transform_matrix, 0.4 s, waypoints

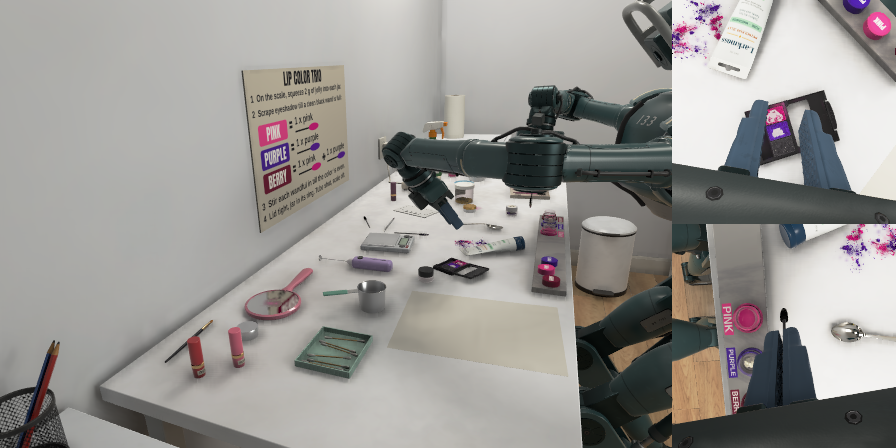R 323 -110 156, 3 36 -93, 99 15 9, 2. L 476 168 116, -48 -34 -81, -58 82 0, 26. Base. Camera 296 1169 458, 40 -86 -32, -91 -41 -5
right matrix: -0.170 0.985 0.028 0.323 0.921 0.148 0.360 -0.110 0.350 0.087 -0.933 0.156; gripper: 0.002
left matrix: -0.660 -0.577 -0.481 0.476 -0.466 0.817 -0.340 0.168 0.589 0.000 -0.808 0.116; gripper: 0.026
base: 0.000 0.000 0.000

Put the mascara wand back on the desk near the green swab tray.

right matrix: 0.183 0.951 0.250 0.372 0.786 -0.294 0.544 0.023 0.591 0.097 -0.801 0.172; gripper: 0.000
left matrix: -0.576 -0.686 -0.445 0.465 -0.543 0.728 -0.419 0.177 0.611 0.000 -0.792 0.158
